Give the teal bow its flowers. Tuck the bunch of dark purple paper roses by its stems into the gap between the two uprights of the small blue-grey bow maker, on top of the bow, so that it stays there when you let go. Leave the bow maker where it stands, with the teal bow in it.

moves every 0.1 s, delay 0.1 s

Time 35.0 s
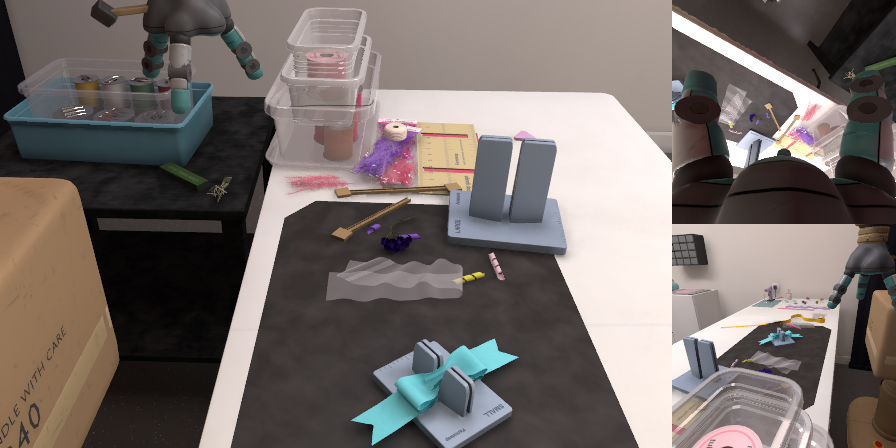C533 R455569446500600500504500600133t500420620i570540620m430540620e408451381

hold
R507502500500503500500t500504500i497498500m503498500
R518507500500507500500t500507500i494496500m506496500
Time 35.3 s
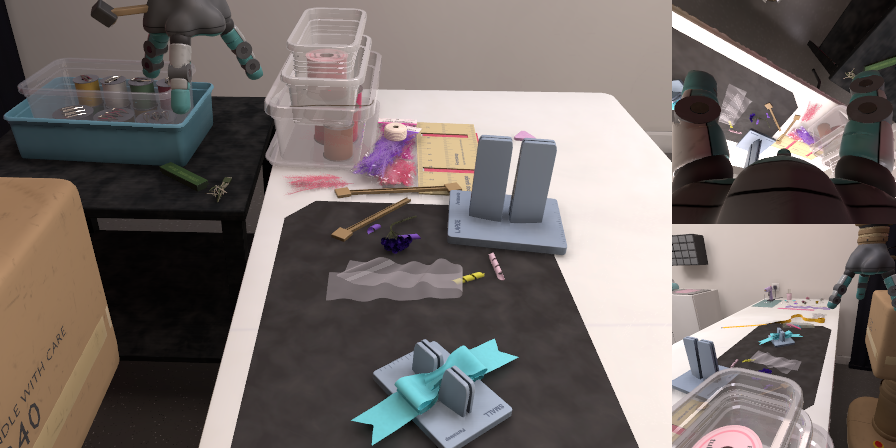C533 R455570446500600500505500600133t500421620i569540620m431540620e409451382

R529512501500515500500t500510500i492495500m508495500
R535514501500523500500t500511499i491495499m509495499
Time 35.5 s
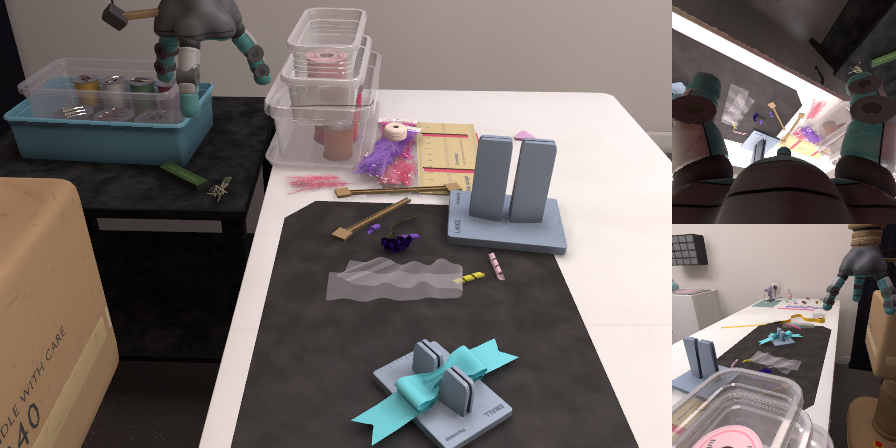C533 R461572446500600500514500599126t500427620i563537620m437537620e412453385

R537514500500529500500t500511499i491495499m509495499
R538514500500531500500t500511499i491495499m509495499
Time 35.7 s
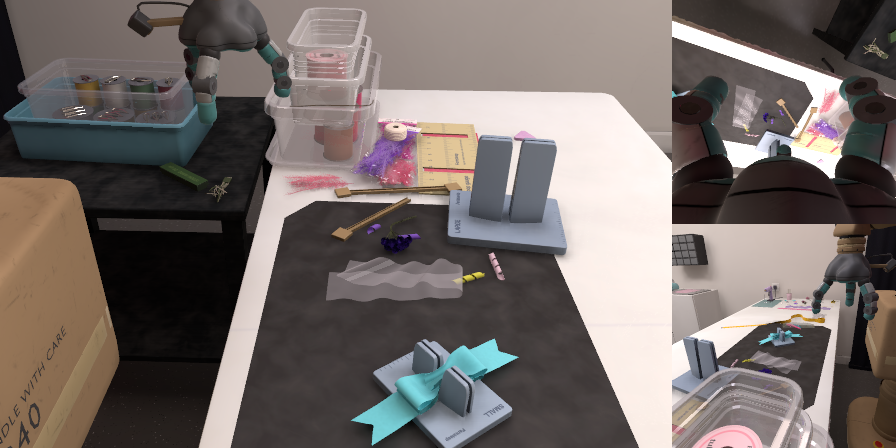C533 R469575446500600500534500594112t500434620i558533620m442533620e417455388

R538515501500531500500t500511500i491495500m509495500
R538515501500531499500t500511500i490494500m510494500
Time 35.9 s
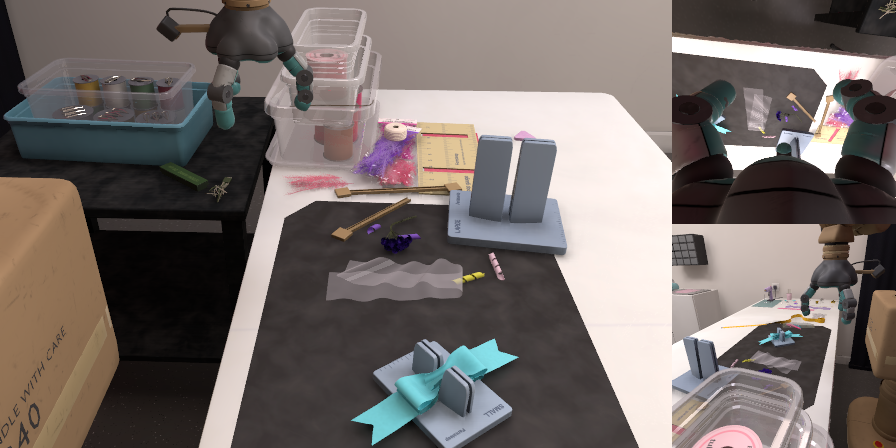C533 R477578446499600500554500584101t500440619i553531619m447531619e423458391

R538515500500531499500t500511500i490494500m510494500
R537515500500531499500t500511500i490494500m510494500
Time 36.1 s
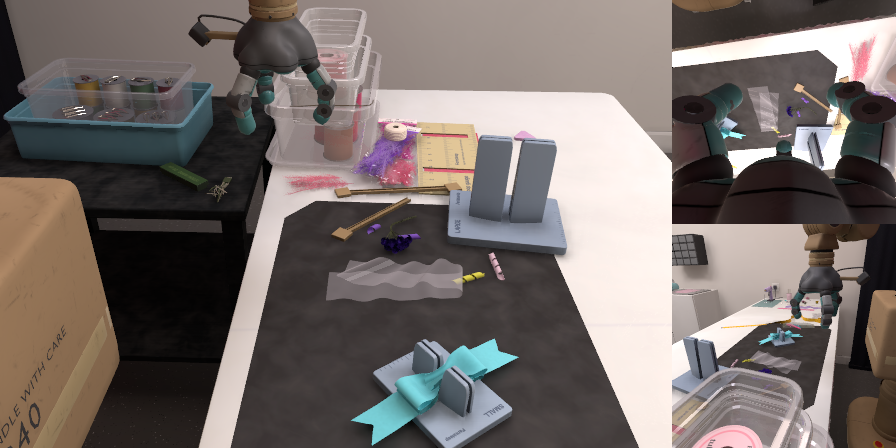C533 R485582446500600500572500569088t500447619i547527620m453527620e428461393

R537516501500531500500t500512500i490494500m510494500
R536517501500530500500t500512500i490494500m510494500
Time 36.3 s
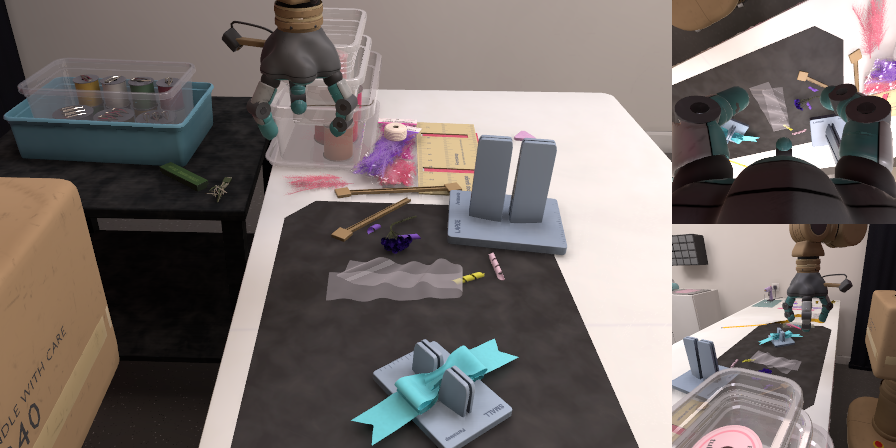C533 R493585446500600500586500552075t500453619i542524620m458524620e434465396

R536519500500530500500t500512500i490494500m510494500
R535520500500531499500t500501500i496498500m504498500
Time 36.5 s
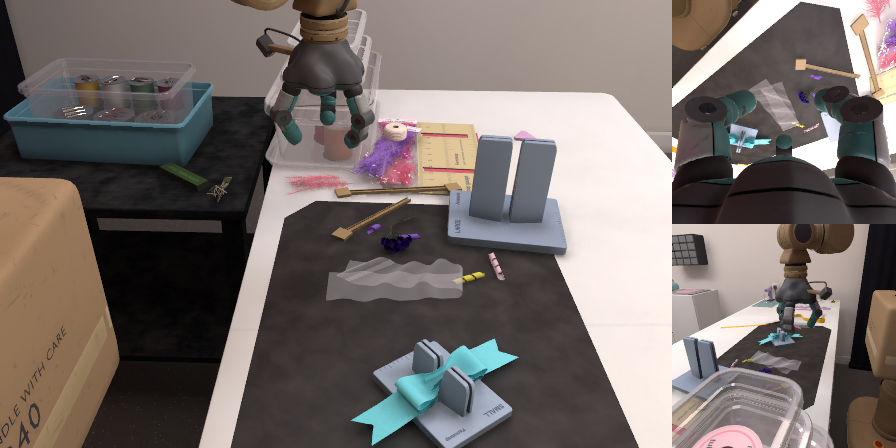C533 R498588447499600500593501537065t500459619i538522620m462522620e437467397

R533522501500531499500t500507498i491495497m510495497
R532524501500531500500t500502500i499499500m501499500
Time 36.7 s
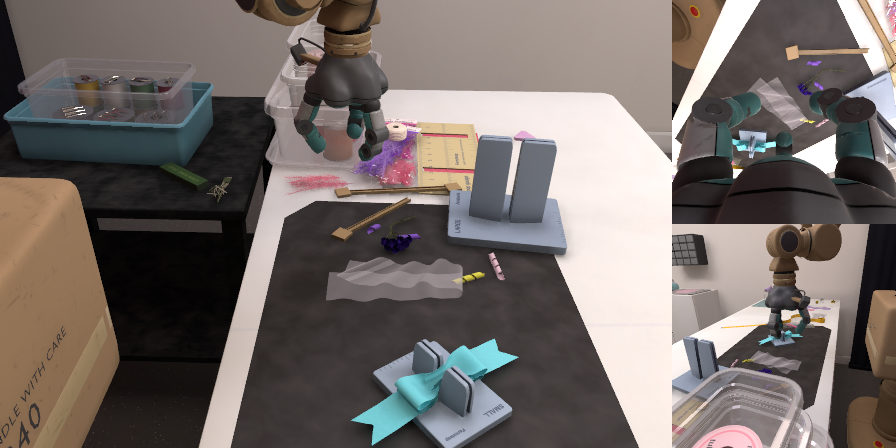C533 R507594447500600500600500509057t500462619i534520619m466519619e445475399

R529527500500531500500t500504500i497498500m503498500
R527530500500531499500t500504499i494496498m506496498
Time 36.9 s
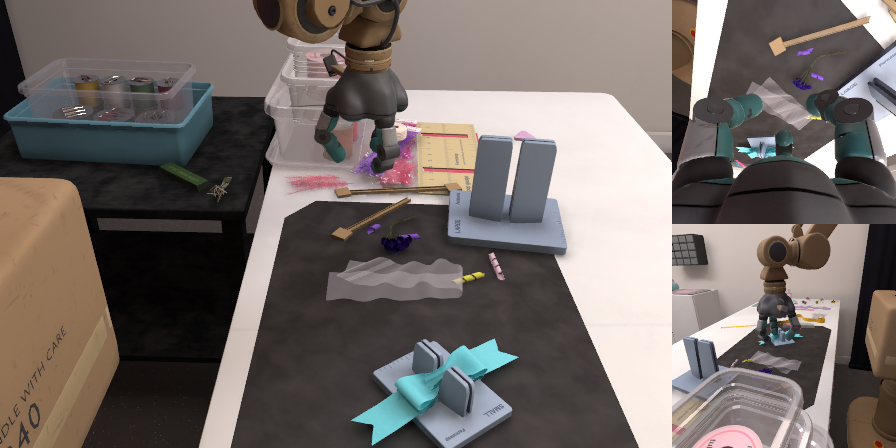C533 R512598447499600500600501493052t500464619i532518619m468518619e447477400

R523534500500527499500t500512494i483490491m517490491
R519538500500522500500t500500501i499500501m501500501
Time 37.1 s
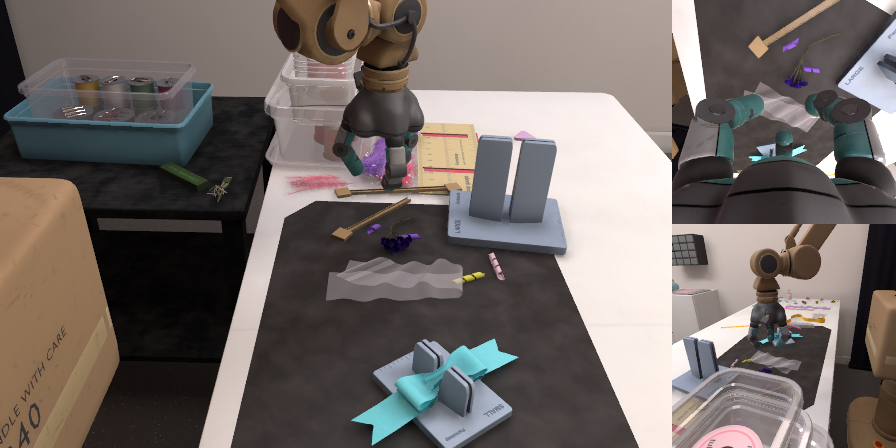C533 R519606447500600500594500467040t500469617i526515617m474515617e454487403

R514535500500514500500t500502500i498499500m502499500
R507528500t500494503i507504504m493504504
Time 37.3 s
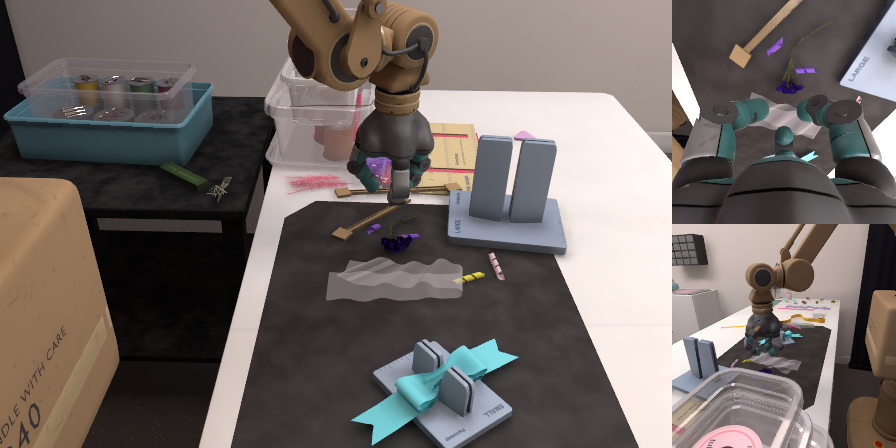C533 R522614447499600500590500456038t500469618i525514617m475514617e458493404

R502517500500501499500m495503502
R500508500
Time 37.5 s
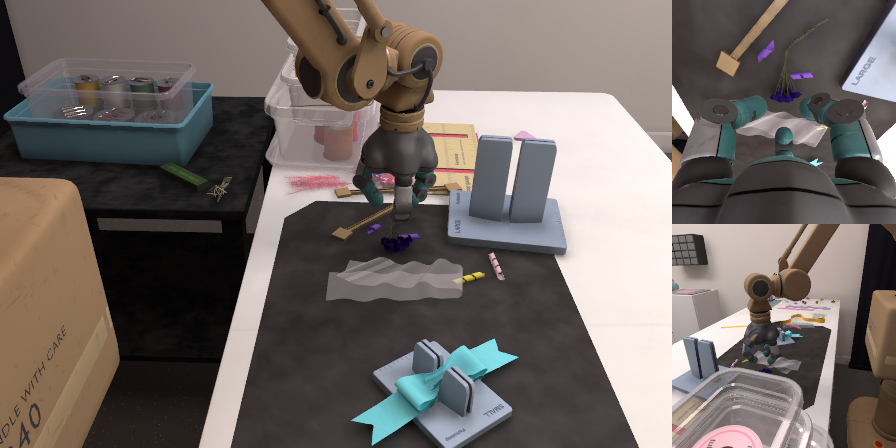C533 R522618447500600500589500455041t500468618i527515618m474515618e460496405

R500502500500500500500
hold
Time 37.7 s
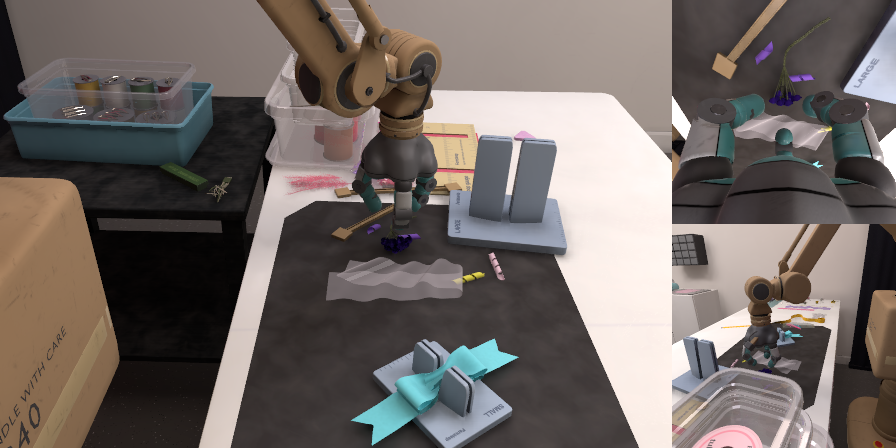C533 R523619447500600500589500455046t500466619i529517619m471517619e460497405

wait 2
R500501500
R500508499
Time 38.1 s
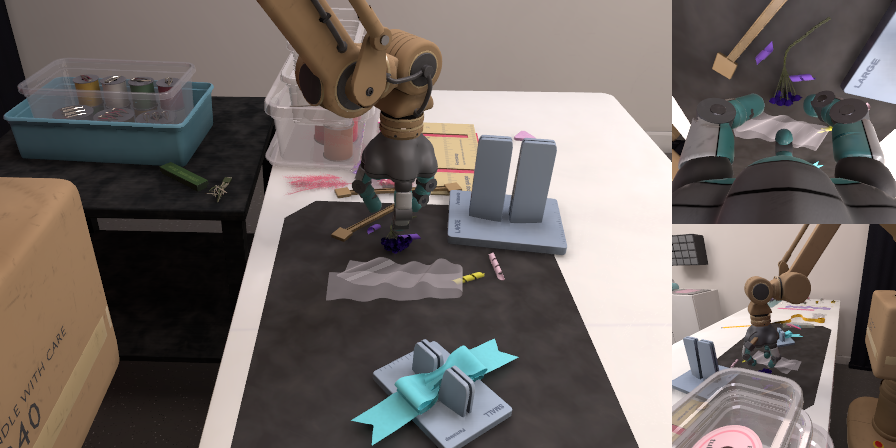C533 R523619447500600500589500455047t500466619i529517619m470517619e460497405

R501516498
R501521497
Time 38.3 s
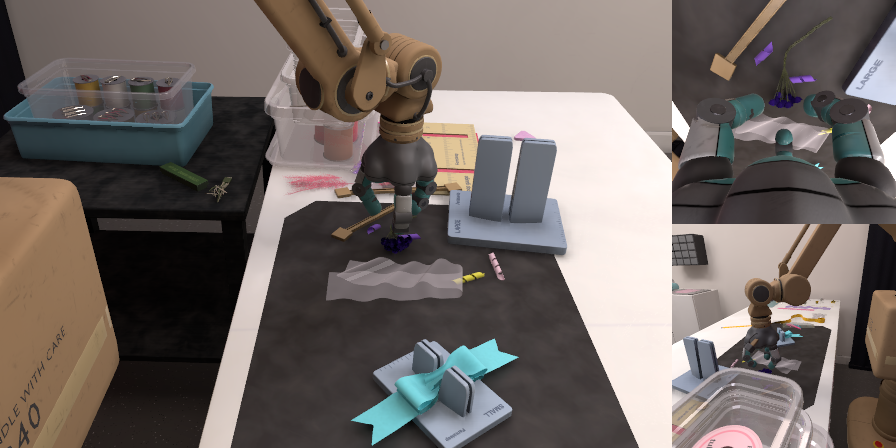C533 R523623446500600500589500455048t500466619i529517619m470517619e461500406

R501522498
R500518499
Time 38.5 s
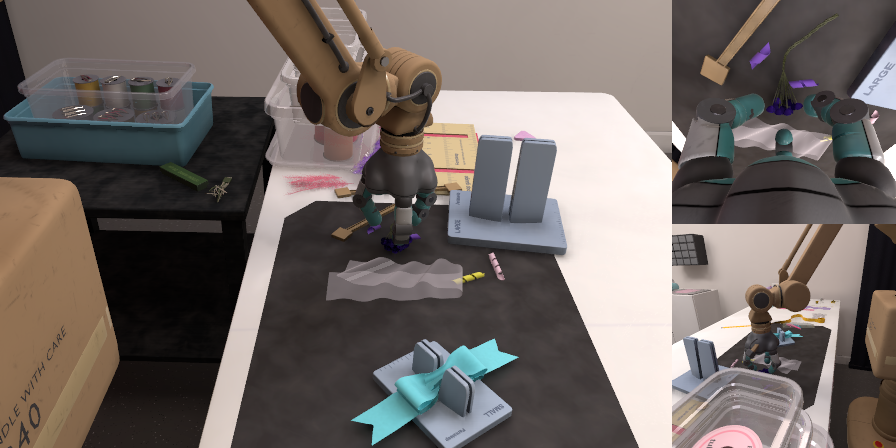C533 R523627446500600500589500455048t500466619i529517619m470517619e463503406

R500513499
R500507499
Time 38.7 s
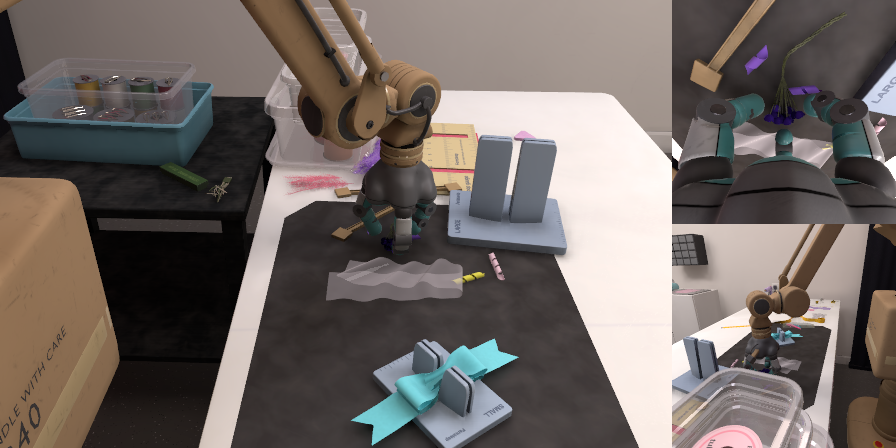C533 R523630446500600500589500455048t500466619i529517619m470517619e464506407

hold
hold
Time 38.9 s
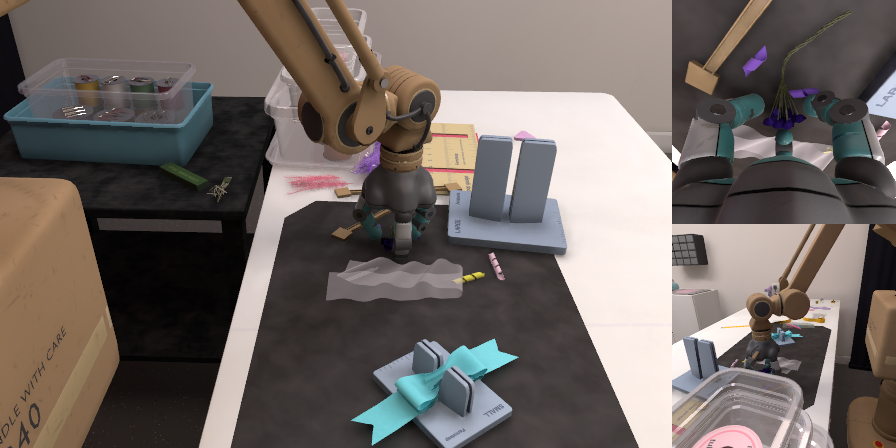C533 R523631446500600500589500455048t500466619i529517619m470517619e464506407

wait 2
Rt500501500i499500500m501500500
Rt500504500i496498500m504498500
hold
Rt500504500
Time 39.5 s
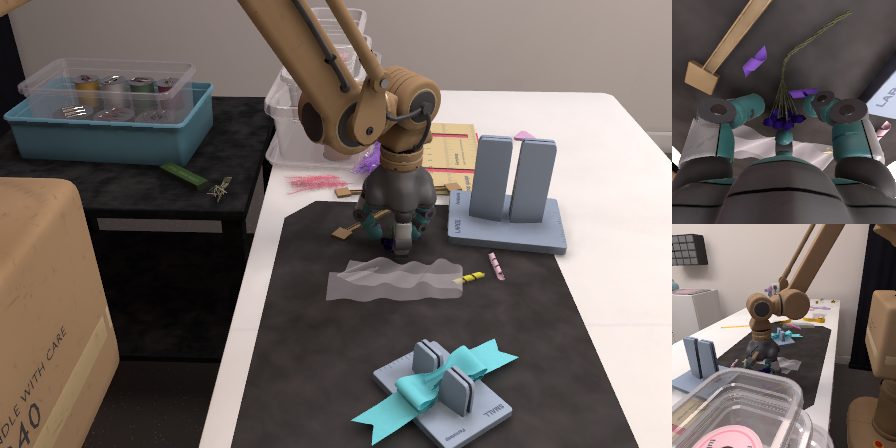C533 R523631446500600500589500455044t500468619i528516619m472516619e464506407

Rt500504500i496498500m504498500
Rt500504500i496498500m504498500
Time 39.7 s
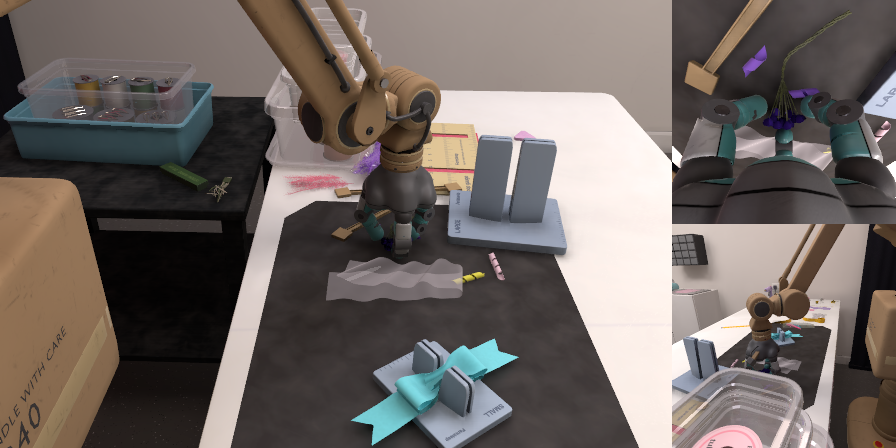C533 R523631446500600500589500455040t500470619i526515619m474515619e464506407

Rt500504500i496498500m504498500
Rt500504500i496498500m504498500
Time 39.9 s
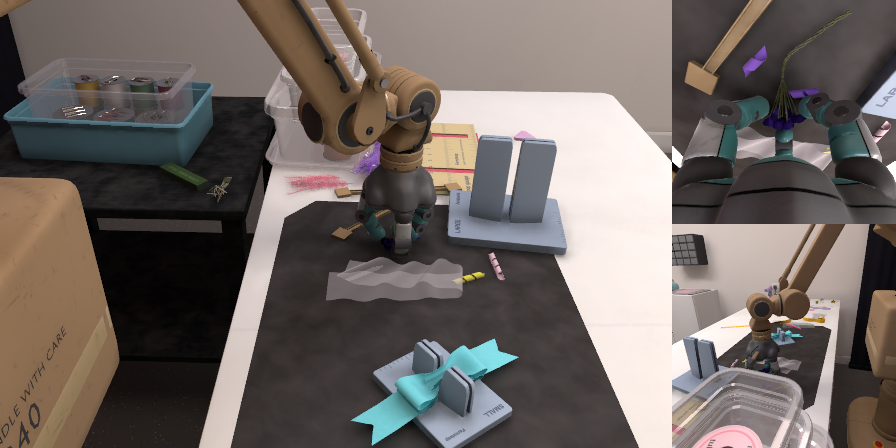C533 R523631446500600500589500455036t500472619i525514619m475514619e464506407

Rt500504500i496498500m504498500
Rt500504500i496498500m504498500
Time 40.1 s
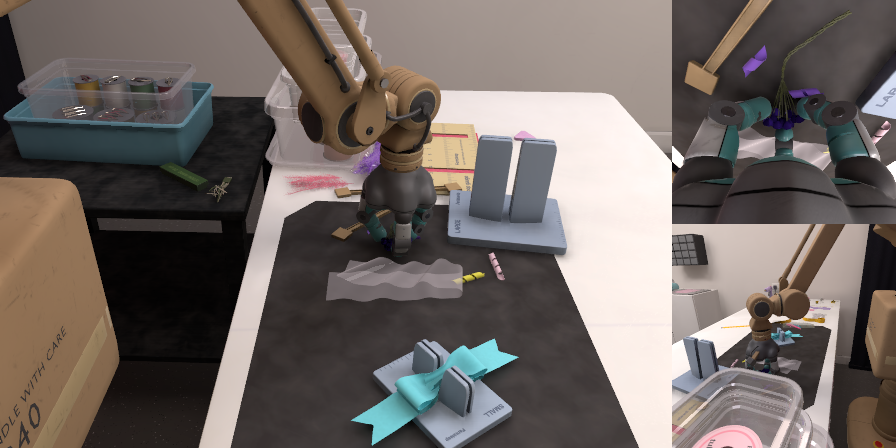C533 R523631446500600500589500455032t500474619i523513619m477513619e464506407

Rt500505500i497498500
Rt500505500i500500499m500500499
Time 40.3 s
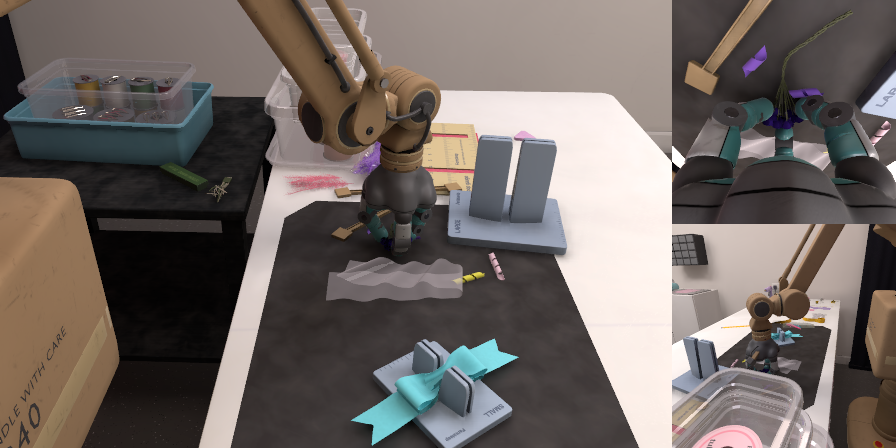C533 R523631446500600500589500455027t500477619i521512620m479512620e464506407

Rt500501499i497498498m503498498
Rt500502498i494497496m507496496
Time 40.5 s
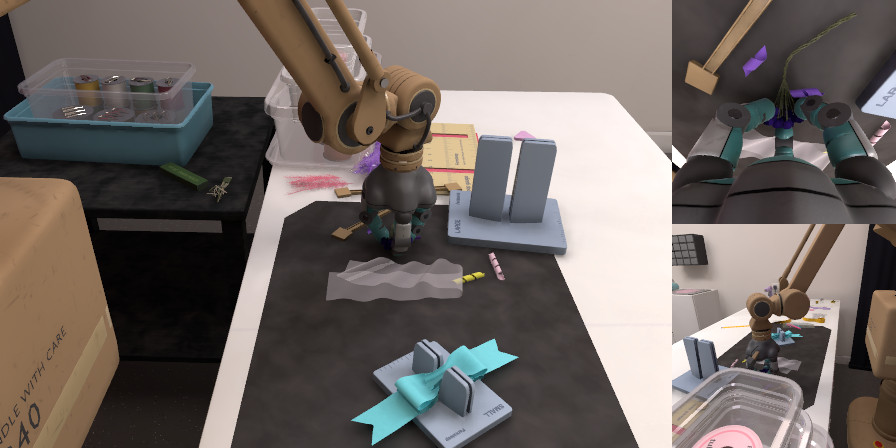C533 R523631446500600500589500455026t500478620i521512620m478512620e464506407

R500498500i495497497
R500490500t500501499i497498498m506497497
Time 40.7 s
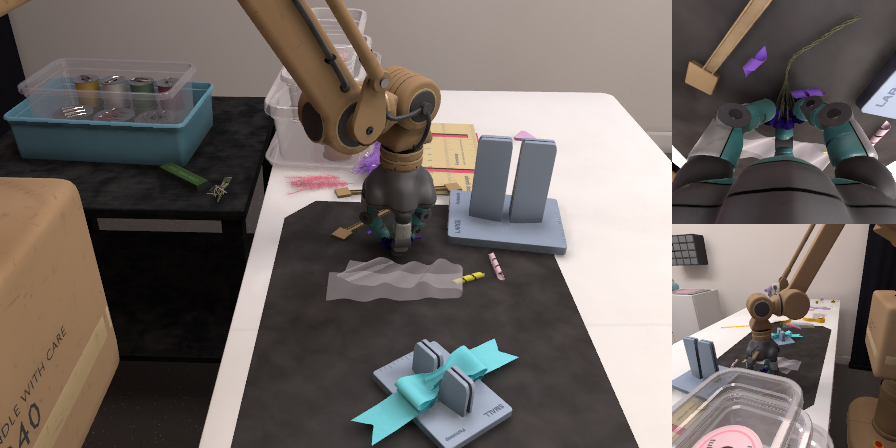C533 R523631446500600500589500455025t500479619i520511619m479512620e464506407

R499479500i497499499
R499464497500503500500
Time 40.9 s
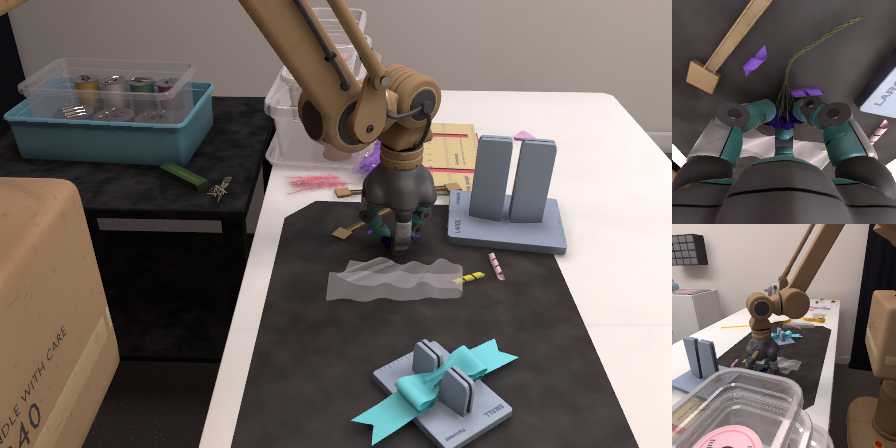C533 R523628446500600500589500455025t500478619i520511619m479512620e463503406

R499454493500506500500i497499499
R499451481499512500500i496499498
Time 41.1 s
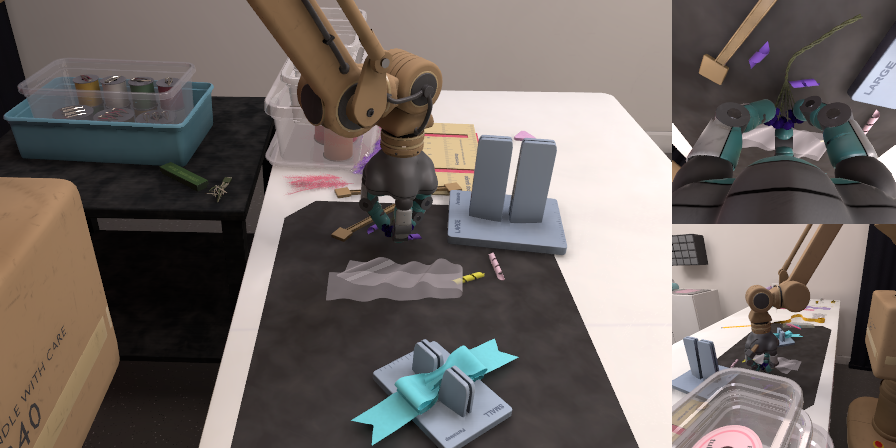C533 R523620445500600500588500453025t500478619i520511619m479512620e460496404

R499455468497518500500t500502499i496498498m506497497
R499467455497521500500i495498498m507496497
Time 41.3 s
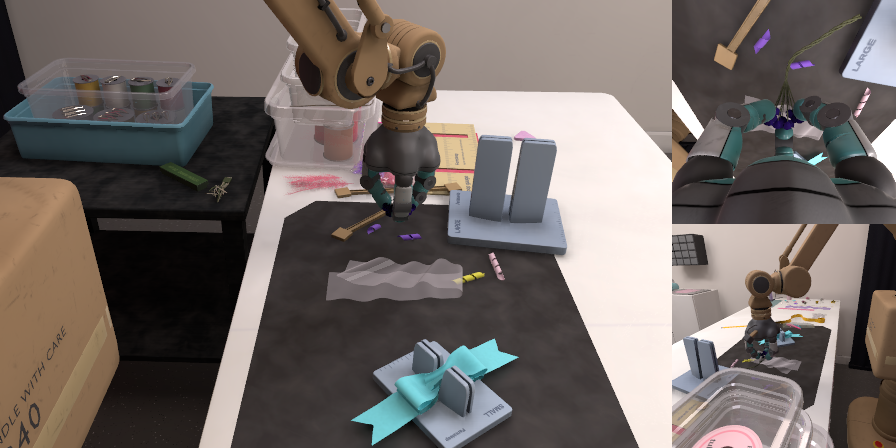C533 R523610441500600499583500445025t500478619i520511619m479512620e457488400

R498480446497521500500i495498498m507496496
R498491441497521501500i495498498
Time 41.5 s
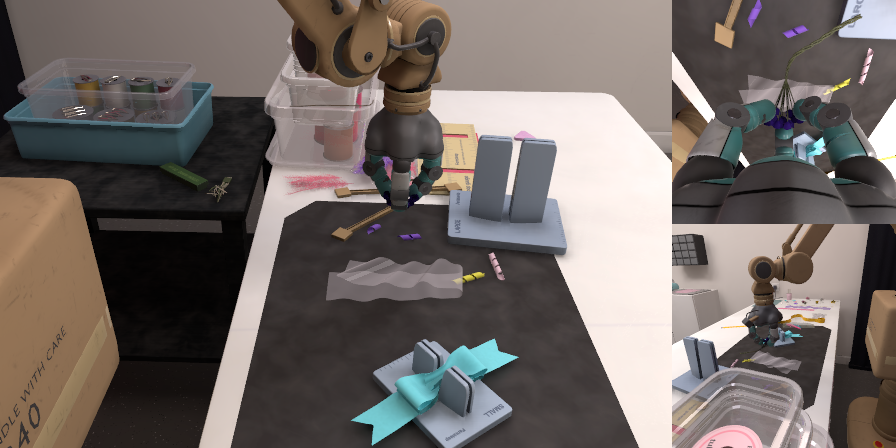C533 R522604431499600497574498433024t500479619i519511619m479512620e456482394

R498497440497521501500i495498498
R498500441497521501500i495498497
